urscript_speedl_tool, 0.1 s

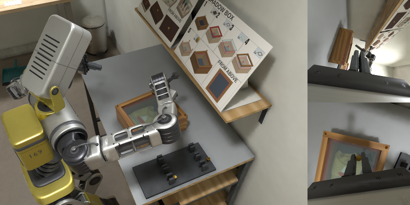R 70 985 963, 22 92 34, 84 0 -55, 15. L -287 980 1208, 96 4 -28, 3 -100 -1, 4. Base. Camera 1945, 0 72 70, 100 0 0

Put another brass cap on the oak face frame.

speedl(in_tool([0.102, -0.116, 0.049, 0.04, -0.02, -0.11]), a=5) # right
rq_move(255) # right
speedl(in_tool([0.000, 0.000, 0.000, 0.00, 0.00, 0.00]), a=5) # left
rq_move(239) # left
set_base([0.000, 0.000, 0.00])
